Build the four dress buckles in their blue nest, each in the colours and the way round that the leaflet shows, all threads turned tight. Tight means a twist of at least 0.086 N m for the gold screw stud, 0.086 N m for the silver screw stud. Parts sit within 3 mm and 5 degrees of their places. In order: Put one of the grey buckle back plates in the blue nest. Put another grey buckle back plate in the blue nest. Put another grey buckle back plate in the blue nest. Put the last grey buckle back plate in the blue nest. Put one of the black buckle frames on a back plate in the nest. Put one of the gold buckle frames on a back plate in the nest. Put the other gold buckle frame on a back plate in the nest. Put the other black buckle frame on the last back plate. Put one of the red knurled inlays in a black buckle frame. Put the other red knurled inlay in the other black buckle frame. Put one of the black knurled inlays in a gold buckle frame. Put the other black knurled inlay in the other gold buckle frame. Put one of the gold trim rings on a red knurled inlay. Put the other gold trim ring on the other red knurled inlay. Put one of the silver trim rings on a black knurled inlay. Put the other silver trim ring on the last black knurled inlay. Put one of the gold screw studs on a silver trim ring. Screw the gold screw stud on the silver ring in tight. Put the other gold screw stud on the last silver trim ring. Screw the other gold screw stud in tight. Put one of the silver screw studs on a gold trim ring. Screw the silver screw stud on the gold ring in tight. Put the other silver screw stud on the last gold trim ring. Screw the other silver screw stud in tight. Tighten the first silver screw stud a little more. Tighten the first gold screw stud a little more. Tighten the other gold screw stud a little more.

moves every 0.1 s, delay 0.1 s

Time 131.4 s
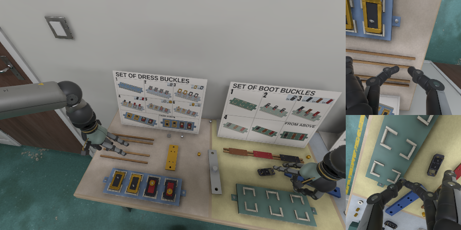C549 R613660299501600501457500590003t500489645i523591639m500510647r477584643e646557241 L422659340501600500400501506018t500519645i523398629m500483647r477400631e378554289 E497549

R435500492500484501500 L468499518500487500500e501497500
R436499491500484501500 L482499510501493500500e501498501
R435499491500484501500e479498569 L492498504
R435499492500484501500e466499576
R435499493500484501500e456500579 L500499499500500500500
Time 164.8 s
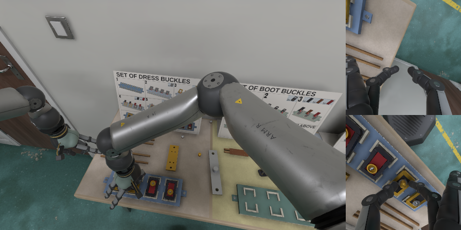C549 R462668303500600500430500428021t500480645i523599633m500519647r477598633e526561315 L399660332500600500402500481018t500519645i523399631m500483647r477400631e368553274 E497549

R501499499500445500500i500504496e500501500
R502499499501445500500i500504496e498501499
R502499499501445500500e498498499
R502500499500446500500e497500499
R501500499500445500500i500507494e498502499
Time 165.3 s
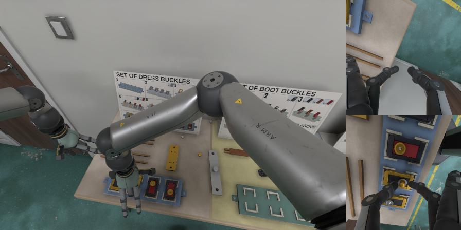C549 R462668303500600500524499403021t500479645i523598633m500519646r477602629e525560315 L399660332500600500402500481018t500519645i523399631m500483647r477400631e368553274 E497549

R501499500501445500500e497498499
R501499499501445500500i500504496e498501499 L501499499
R501499499500445500500e500501500
R501499500500446500500i500500499e501501500
R502499500501446500500i500502498e501503500
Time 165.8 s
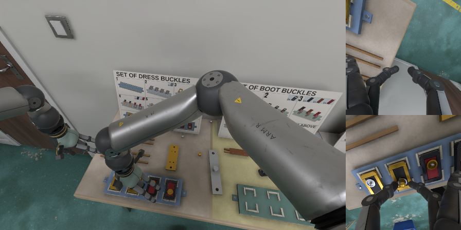C549 R462668303501600499596499471021t500479645i523600632m500519646r477602629e525560315 L399659332500600500402500481018t500519645i523399631m500483647r477400631e368552274 E497549

R501499500501446500500i500502498e499500499
R501500499500445500500e498499499
R501499499500445500500e501501500
R501499499500445500500i500502498e501500500
R501499499501447500500e501501500
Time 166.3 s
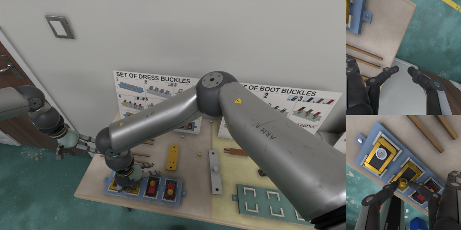C549 R462668304501600500574499567021t500479645i523598633m500519646r477602629e525560315 L399659332500600500402500481018t500519645i523399631m500483647r477400631e368553274 E497549

R500499499501457500500
R501499499500469500500i500503498
R501499500500484500500
R501499499500495500500i500504497
Ri500504496
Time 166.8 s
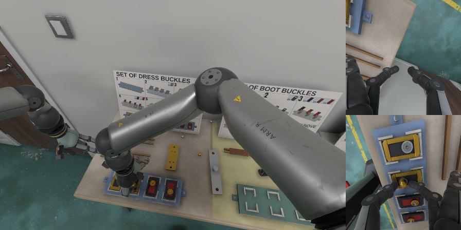C549 R462668304501600501524499597021t500479645i523599633m500519646r477602629e524558315 L399659332500600500402500481018t500519645i523399631m500483647r477400631e368553274 E497549

R501499499500500501500
Ri500503497
Ri500502498
Rt500503499i500504497m500499500
R500500499500502500500t500506499m500496500
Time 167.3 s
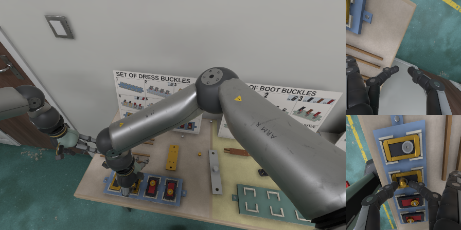C549 R462668304500600500524500597021t500480645i523599633m500519646r477602629e525558315 L399659332500600500402500481018t500519645i523399631m500483647r477400631e368553274 E497549

R500500499500503500500
Rt500505500m500496500
Rt500502500m500496500
Rt500499500m500496500
Rt500502499m500498499
Rt500505498i500497503m500495498r500496503
R501499499500502500500i500495504m500496498r500494505
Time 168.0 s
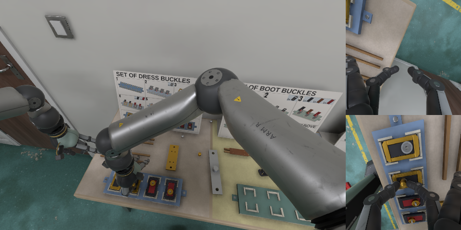C549 R461668304500600500527500596013t500484645i523602629m500514647r477602629e524559315 L399659332500600500402500481018t500519645i523399631m500483647r477400631e368553274 E497549

R501499499500511500500i500494505r500494505
R501499499500523500500i500495504r500495504
R502499499500538500500t500504499i500494504m500495498r500494504
R502500500500549500500r500493504
R501500500500553500500i500496503r500495504
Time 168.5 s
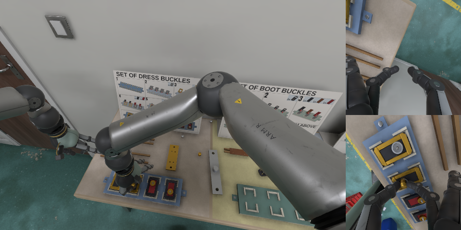C549 R462668304500600500557500582011t500485645i523595635m500514646r477594636e526562315 L399659332500600500402500481018t500519645i523399631m500483647r477400631e368553274 E497549

R501499499500554500500i500496503
R501499499500555500500e505513499
R501499499500554500500e503508499
R501499499500554500500i500499500r500501499e499502499
R501500499500554500500e499501499
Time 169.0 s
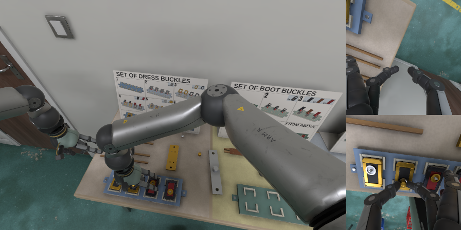C549 R462668304501600500600499495011t500485645i523589639m500514646r477590639e528570315 L399659332500600500402500481018t500519645i523399631m500483647r477400631e368553274 E497549

R501500499500554500500e500498500
R501499498500555501500r500499501
R501499498500554500500e501499500
R501499499499555500500
R501499499499554500500r500501499e499499500
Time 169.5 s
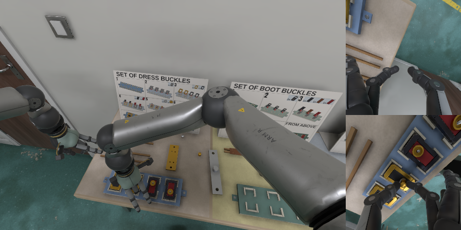C549 R462668303500600500548500412011t500485645i523589639m500514646r477590639e529570315 L399659332500600500402500481018t500519645i523399631m500483647r477400631e368553274 E497549

R501500498500555500500e500498500
R500499499500555500500e499497500
R500499499500555501500r500499500e499504499
R501499499500554500500e499502499
R501500499499554500500e500502499
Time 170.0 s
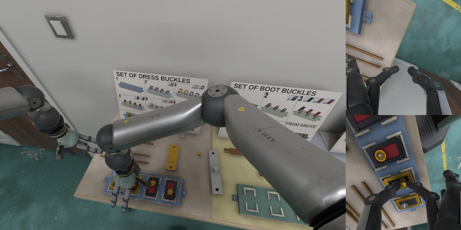C549 R461668303500600500460500409011t500485645i523589639m500514646r477591638e529570315 L399659332500600500402500481018t500519645i523399631m500483647r477400631e368553274 E497549

R500500499499554501500e499500500
R500499499500554501500e498498500
R501499500500555500500e498502499
R501499500500555500500e499501499
R501500500500555501500e501502500
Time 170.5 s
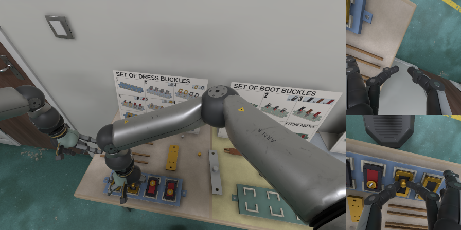C549 R461668304500600500400500496011t500485645i523589639m500514646r477589639e529571315 L399659332500600500402500481018t500519645i523399631m500483647r477400631e368553274 E497549

R501499500500552501500e500501500
R501499499499543500500e499498500
R501499499499531500500
R501500499500517500500
hold
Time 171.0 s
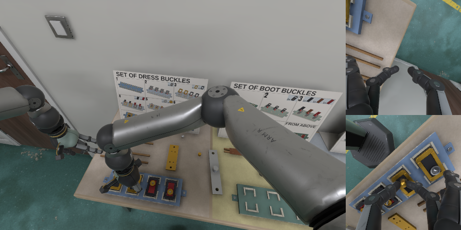C549 R461668304500600500431500572011t500485645i523589639m500514646r477589639e529571315 L399659332500600500402500481018t500519645i523399631m500483647r477400631e368553274 E497549

R501499500
hold
hold
hold
R501499499500502500500t500502499m500498499
R501499499500501500500t500501500m500500501
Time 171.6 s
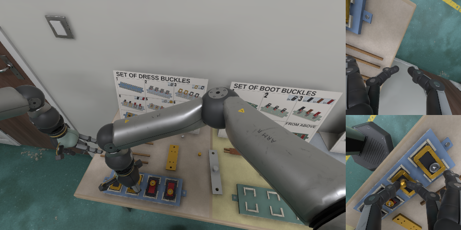C549 R461668304500600500435500576011t500485645i523589639m500514646r477589639e529571315 L399659332500600500402500481018t500519645i523399631m500483647r477400631e368553274 E497549

R501499499500490500500t500499500m500501500
R500499499501477500500
R500499499501462500500t500499500m500501500e494487500
R501499498500451500500t500499500m500502500
R501499499500446500500t500497500m500503500
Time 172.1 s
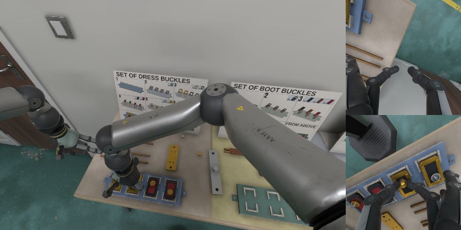C549 R461669304500600500410500543014t500483645i523589639m500515646r477589639e528569315 L399659332500600500402500481018t500519645i523399631m500483647r477400631e368553274 E497549

R501500499500445500500m500502500e494482500
R501499499500445500500i500506496r500506496e496487500
R501499498500445500500i500509494m500501500r500508494
R502499498500446500500i500509494r500509494e498499499
R502499499501446500500i500508494r500507495e501502500
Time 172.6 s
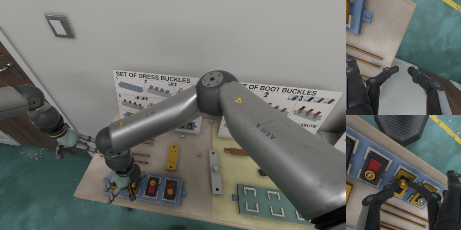C549 R461668303500600500416500445019t500480645i523595635m500517646r477595635e525560315 L399659332500600500402500481018t500519645i523399631m500483647r477400631e368553274 E497549

R502500499501446500500m500501500r500506496e501502500
R501499499500446500500i500503497e498501499
R501498499500445500500i500502498r500502498e498497499
R501500499501445500500e498501499
R501500499501445500500r500502498e498500499
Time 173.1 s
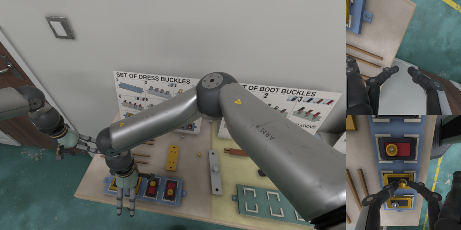C549 R462669303500600499503499400020t500480645i523602630m500518646r477601631e525561315 L399660332500600500402500481018t500519645i523399631m500483647r477400631e368553274 E497549

R501499499500445500500r500504497e498500499
R502499500500445500500e500500500
R502499499500444500500r500502498e500502500
R501499499501446500500e501503500
R501499499501446500500e499502499
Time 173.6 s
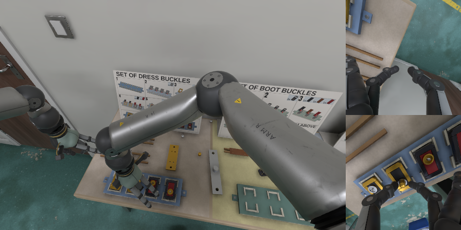C549 R462668303501600499587499452021t500480645i523602629m500518646r477603629e525561315 L399659332500600500402500481018t500519645i523399631m500483647r477400631e368553274 E497549

R501499499500445500500e498498499
R501499500500445500500e498499499
R501500500501445500500e500501500
R501499499501445501500e499500500
R501499499500445500500e501501500
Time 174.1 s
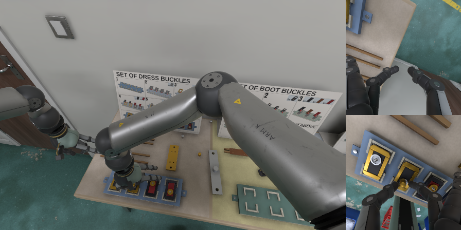C549 R462668304501600500587499550021t500480645i523602629m500518646r477603629e525560315 L399659332500600500402500481018t500519645i523399631m500483647r477400631e368552274 E497549

R501499500500448500500e497497499
R501500499500457500500
R500498499501468500500
R501499499500483500500
R501499499500494500500
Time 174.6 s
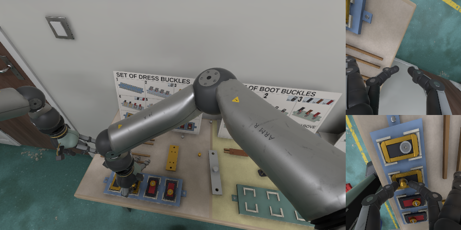C549 R461669304501600501526499597021t500480645i523602629m500518646r477603629e523558315 L399660332500600500402500481018t500519645i523399631m500483647r477400631e368553274 E497549

hold
hold
R501499500500502501500t500504499m500497500
R501499500500503501500t500506499m500495500
R501499499500503500500t500506500
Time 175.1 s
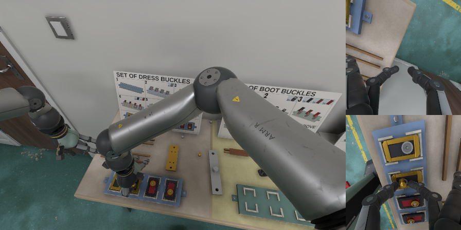C549 R462669304500600500526500597018t500481645i523602629m500517646r477603629e524558315 L399660332500600500402500481018t500519645i523399631m500483647r477400631e368553274 E497549

Rt500501500m500495500
Rt500499500m500495500
Rt500502499m500498499
Rt500506498i500496503m500495498r500496504
R501499499500501500500i500494505m500496498r500494505
R501499499500511500500i500494505r500494505
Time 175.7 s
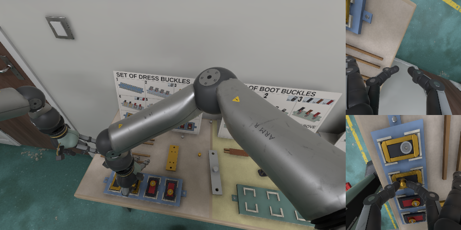C549 R461669304500600500528500596011t500484645i523600631m500513646r477601630e524558315 L399660332500600500402500481018t500519645i523399631m500483647r477400631e368553274 E497549

R501499499500523500500i500495504m500495498r500495504
R501500499500538500500i500494504r500494504
R502499499500549500500i500494504r500495504
R502499499500553500500
R501499500500555500500i500497502r500496502
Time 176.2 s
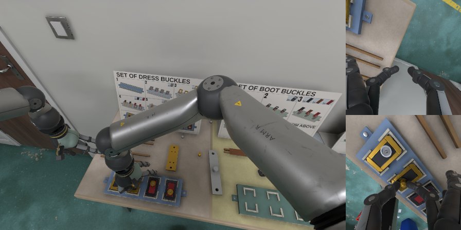C549 R462669304501600500579499562011t500484645i523592637m500513646r477593637e526563315 L399660332500600500402500481018t500519645i523399631m500483647r477400631e368553274 E497549

R501500499500555500500i500498502r500499500
R501500499500554501500e504511500
R501499499500555501500r500499501
R501499499500554500500e500500500
R501499499500554500500e496498499
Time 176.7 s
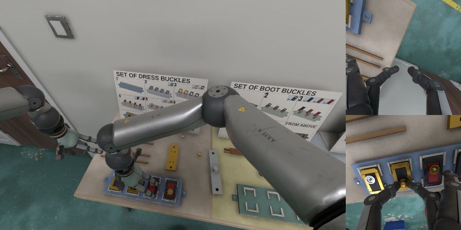C549 R462668304500600500594500465011t500485645i523589639m500513646r477591638e529570315 L399659332500600500402500481018t500519645i523399631m500483647r477400631e368553274 E497549

R501499498500554500500e496498499
R501499498499555500500e499503499
R501499499499554500500e500500500
R501499499500555500500e501501500
R500499499500554500500e499501499
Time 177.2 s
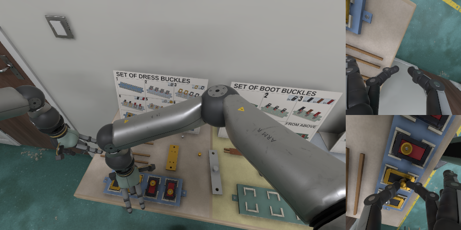C549 R462668304500600499520499402011t500485645i523589640m500513646r477589640e529570315 L399659332500600500402500481018t500519645i523399631m500483647r477400631e368553274 E497549

R500499499500554501500e500499500
R500499499500554501500e500500500
R501499499499554500500e500500500
R501499499499555500500e499502499
R500499500500555500500e499501499
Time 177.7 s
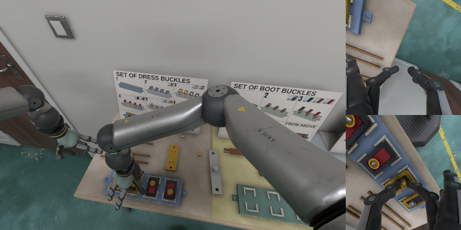C549 R461668303500600499427499432011t500485645i523589640m500514646r477589640e529570315 L399659332500600500402500481018t500519645i523399631m500483647r477400631e368553274 E497549

R500499500500554500500e499502499
R501499499500554500500e499498500
R501499498500555501500e500501500
R501499498500555501500e500500500
R501499499499552501500e499504499
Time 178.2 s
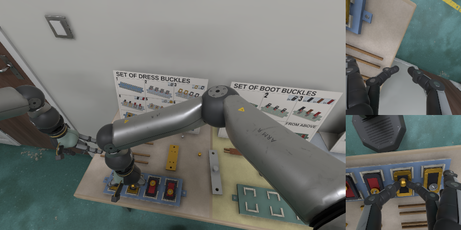C549 R461668304500600501404500527010t500485645i523589640m500513646r477589640e529570315 L399659332500600500402500481018t500519645i523399631m500483647r477400631e368553274 E497549

R500499499499543500500
R500500499500531500500
R500500498500517501500
hold
hold
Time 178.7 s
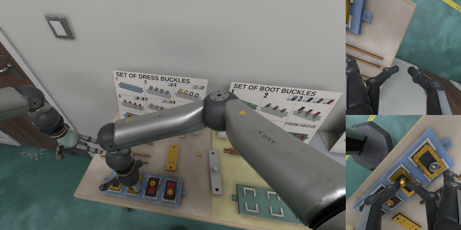C549 R461668304500600500435500576010t500485645i523589640m500512646r477589640e530573315 L399659332500600500402500481018t500519645i523399631m500483647r477400631e368553274 E497549

R500498499t500503499i500501499m500497499 Lt500502500m500499499
Rt500501500i500501500m500499500 Lt500503500m500497499
R500498499t500499500i500500501m500501500 Lt500503500m500497500
R500496499 L503499499500499500500
R503488499t500499500e498485503 L513499501500497500500
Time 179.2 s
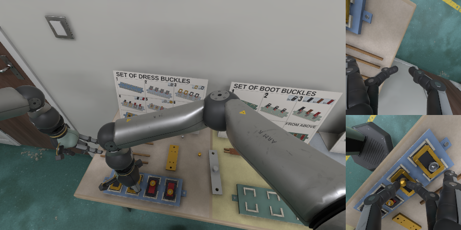C549 R461668304499600500435500576012t500484645i523591639m500514646r477589640e530573315 L399659332500600500402500481023t500521645i523399631m500480646r477400631e368553274 E497549

R509480499t500499500m500501500e502473507 L527499502500494500500
R526480501500502500500t500497500i500505496m500504500r500504497e516469511 L543498504500490500500
R544485503500504500500t500494500i500508494m500506500r500509494e536476514 L554498506500486500500
R554492504500504500500t500495500r500510492e548487513 L561499507501485500500
R558497504499504500500i500514489r500508493 L563500507500485500500
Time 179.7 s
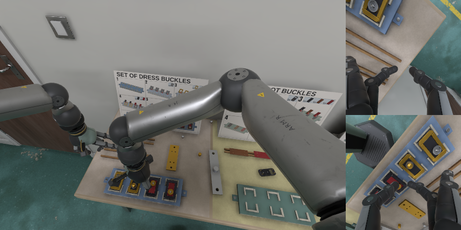C549 R475660305499600501437499578020t500480645i523590639m500518646r477595635e538561320 L419659335500600500407500463024t500522645i523399631m500480647r477400631e375554283 E497549

R557499504499505500500 L561499506500485500500
R557500503500505499500i500509493m500501500r500505495 L561499506500484500500e539506533
R557499502500504499500i500504496e554495498 L561499506501484500500e541504531
R556499503500504500500e555494494 L560499506501485500500
R555499504500504500500e554495490 L561499506500485499500
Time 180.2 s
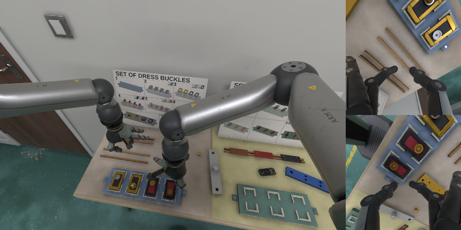C549 R505659307500600501444499583024t500478645i523601630m500520646r477597634e567560322 L452659339500600500421500438024t500522645i523399631m500480647r477400631e393557300 E497549

R551500503500504499500e550497488 L556500505500486499500e547500523
R540499503500503499500r500505495e540496488 L544499504500489500500e539497517
R526499501500502500500e526497491 L529498503501493500500e526500509
R512499499 L513499501500496499500e514502505
L503499499
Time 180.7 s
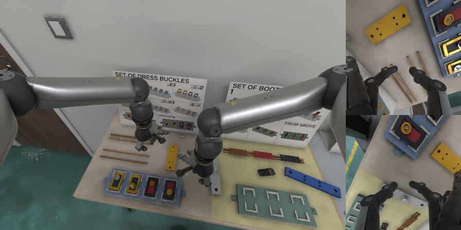C549 R525659309499600501449499586024t500478645i523602629m500520646r477598634e590557317 L474659342499600500435500424024t500522645i523399631m500480647r477400631e413558311 E497549

hold
hold
hold
hold
B500496495
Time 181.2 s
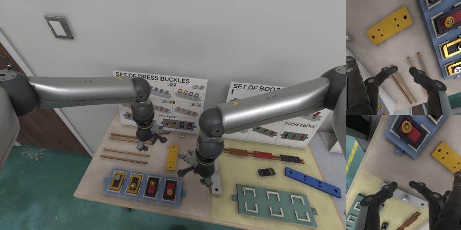C549 R526659309500600501449499586024t500478645i523602629m500520646r477598633e592557316 L475659342500600500435500424024t500522645i523399631m500480647r477400631e415558311 E497549

B499485482
B497469464
B496457450
B495452443
B496455447
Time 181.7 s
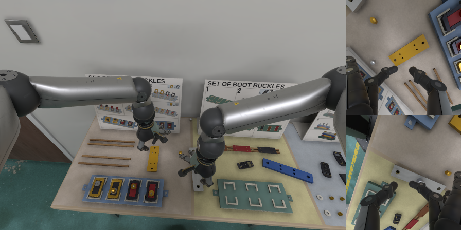C549 R527659309500600501449499586024t500478645i523602629m500520646r477598633e589557318 L477660341501600500435500424024t500522645i523399631m500480647r477400631e412558309 E497549

B497465458
R492498498500500499500 B498480476
hold
hold
hold
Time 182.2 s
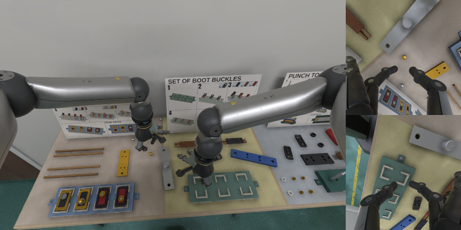C549 R524659309499600500449499586024t500478645i523602629m500520646r477598633e590557317 L473659342500600500436500424024t500522645i523399631m500480647r477400631e413558311 E497549

hold
hold
hold
L500499499
hold
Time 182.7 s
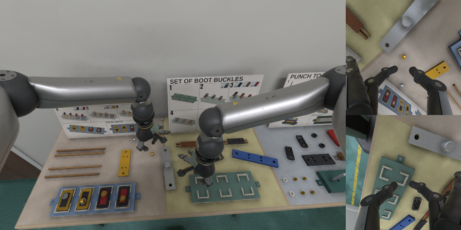C549 R525660309499600500449499586024t500478645i523602629m500520646r477598633e591557316 L475659341500600500435500424024t500522645i523399631m500480647r477400631e414558311 E497549

hold
hold
L502505498
L503512498
L502514498
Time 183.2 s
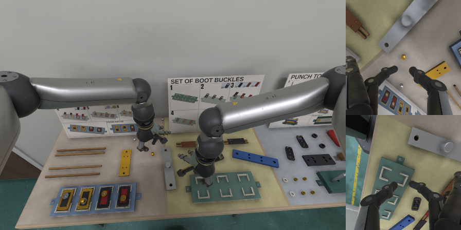C549 R526659309500600500449500586024t500478645i523602629m500520646r477598633e592557316 L476661341500600500435500424024t500522645i523399631m500480647r477400631e415559311 E497549

L500513498
L499508499
L500502499
hold
hold
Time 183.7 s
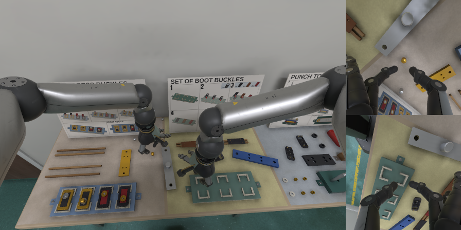C549 R526659309500600500449500586024t500478645i523602629m500520646r477598633e592557316 L476666341500600500435500424024t500522645i523399631m500480647r477400631e416562311 E497549

hold
hold
L501511498
L502522497
L501523497
L500515499
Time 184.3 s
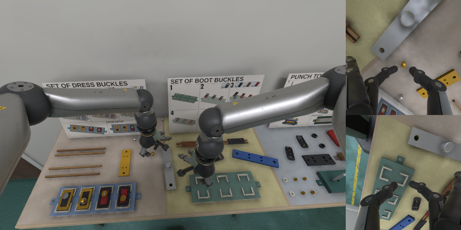C549 R526659309500600500449500586024t500478645i523602629m500520646r477598633e592557317 L477672341500600499435500424024t500522645i523399631m500480647r477400631e417565311 E497549

L500508499
hold
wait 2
Lt500497500i500498498m500504500r500498498
Lt500495500m500505500
Lm500505500
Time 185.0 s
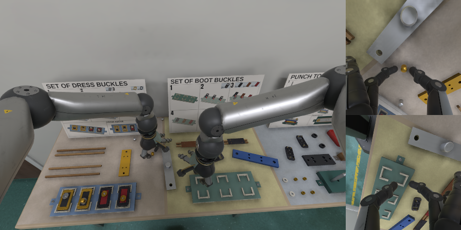C549 R526659309500600500449500586024t500478645i523602629m500520646r477598633e592557316 L477675341500600500435500424023t500522645i523399631m500480647r477400631e418568311 E497549

Lt500495500m500505500
Lt500495500m500505500
Lt500495500m500505500
Lt500499500m500503499
Lt500497498i500500499m500507497r500499499
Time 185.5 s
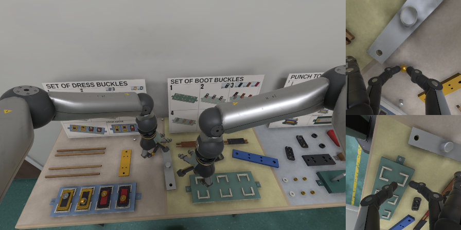C549 R526659309500600500449500586024t500478645i523602629m500520646r477598633e592557317 L477675341500600500435500424012t500516645i523400631m500486648r477400632e418568311 E497549

Li500502502r500502501
Lt500494498i500503502m500508497r500503502
Li500502502m500507498r500502502
L500496498
L500489498t500495499i500504503
